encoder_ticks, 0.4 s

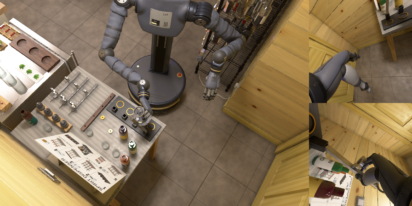R joints 50 12 -67 84 -32 -48 3, 705 12 184, 91 -37 -17, 40 90 16, 9, tips 17 35 124, 24 60 125, 6 59 125, -10 41 57, -20 38 54. L joints -14 52 20 138 47 -85 27, 394 347 145, 0 0 -100, -100 0 0, 96, tips 15 12 123, 21 -106 124, 4 -106 125, -13 -107 122, -28 -104 102. Torso joints 678. Base. Camera 1155 137 1463, -42 -5 -91, -21 98 4
2617,2190,1283,3004,1683,1506,2087,9,17,35,124,24,60,125,6,59,125,-10,41,57,-20,38,54,1891,2644,2270,3623,2584,1080,2359,96,15,12,123,21,-106,124,4,-106,125,-13,-107,122,-28,-104,102,678,0,0,2048

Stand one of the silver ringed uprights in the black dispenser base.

2622,2150,1244,2972,1640,1477,2041,0,24,86,87,18,30,110,4,33,108,-10,41,57,-19,38,54,1892,2644,2268,3622,2584,1080,2359,96,15,12,123,21,-106,124,4,-106,125,-13,-107,122,-28,-104,102,678,0,0,2048
